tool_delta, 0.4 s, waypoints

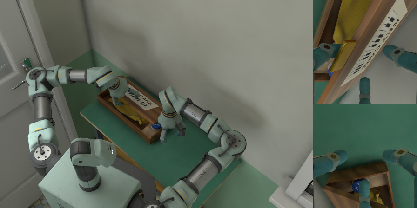R 45 1243 829, 0 100 0, -100 0 -2, 56, tips 0 -36 146, 31 18 146, -31 18 146. L -139 1208 1015, 31 90 32, -31 -22 92, 61, tips 0 38 147, 34 -20 147, -33 -19 147. Base. Camera 1369, -1 78 62, 100 1 0

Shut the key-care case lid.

R500500500500500500499t500500500i499500500m500500500 L546472549498497500499t500500500i498500500m501500500 B500500500
